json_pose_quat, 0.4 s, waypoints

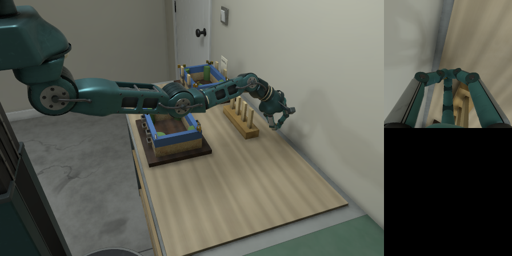R 800 66 92, 32 0 -95, -91 27 -31, 0, tips 0 -7 152, 4 2 150, -8 5 152. Base. Camera 202 -697 709, 26 79 -56, 95 -32 -2
{"arm": {"position": [0.800, 0.066, 0.092], "rotation": [0.130, -0.595, 0.787, -0.098], "gripper": 0.000, "thumb": [0.000, -0.007, 0.152], "index": [0.004, 0.002, 0.150], "middle": [-0.008, 0.005, 0.152]}, "base": [0.000, 0.000, 0.000]}

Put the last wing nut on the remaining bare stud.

{"arm": {"position": [0.799, 0.065, 0.191], "gripper": 0.035, "thumb": [-0.001, 0.020, 0.133], "index": [-0.023, -0.013, 0.126], "middle": [0.025, -0.016, 0.120]}}
